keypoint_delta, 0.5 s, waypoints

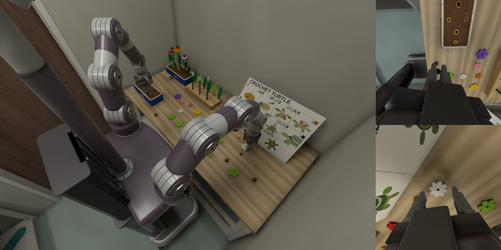R 298 835 496, 1 100 0, 1 0 -100, 66. L -291 699 820, -2 100 6, 88 -1 47, 13. Base. Camera 876, -4 79 61, 100 4 0

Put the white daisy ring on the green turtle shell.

R500526501500499500501499500 L500500500488501494511500507 B500500501
